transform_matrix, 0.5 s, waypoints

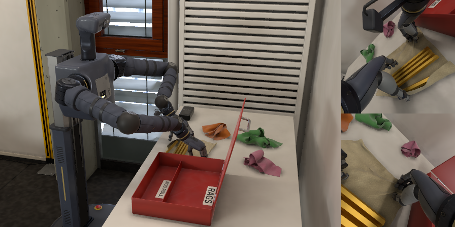R 589 25 815, 2 2 -100, 97 22 2, 16, tips 15 31 124, 21 62 125, 4 63 125, -12 63 122, -28 65 109. L 463 147 841, 2 0 -100, -100 5 -2, 96, tips 15 9 124, 21 -103 125, 4 -103 125, -13 -103 122, -28 -102 103. Base. Camera 1031 -1624 1747, -31 87 -38, 94 33 0
right matrix: -0.223 0.975 0.019 0.589 0.975 0.223 0.016 0.025 0.012 0.022 -1.000 0.815; gripper: 0.016; thumb: 0.015 0.031 0.124; index: 0.021 0.062 0.125; middle: 0.004 0.063 0.125; ring: -0.012 0.063 0.122; little: -0.028 0.065 0.109
left matrix: -0.051 -0.998 0.023 0.463 -0.999 0.051 0.002 0.147 -0.003 -0.023 -1.000 0.841; gripper: 0.096; thumb: 0.015 0.009 0.124; index: 0.021 -0.103 0.125; middle: 0.004 -0.103 0.125; ring: -0.013 -0.103 0.122; little: -0.028 -0.102 0.103
base: 0.000 0.000 0.000

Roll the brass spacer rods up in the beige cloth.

right matrix: -0.221 0.975 0.021 0.591 0.975 0.221 0.013 0.023 0.008 0.023 -1.000 0.811; gripper: 0.013; thumb: 0.013 0.035 0.124; middle: 0.004 0.062 0.126
left matrix: -0.097 -0.995 0.023 0.462 -0.995 0.096 -0.004 0.170 0.001 -0.023 -1.000 0.847; gripper: 0.069; thumb: 0.015 -0.007 0.124; index: 0.021 -0.088 0.126; middle: 0.004 -0.087 0.125; ring: -0.013 -0.087 0.122; little: -0.028 -0.091 0.108
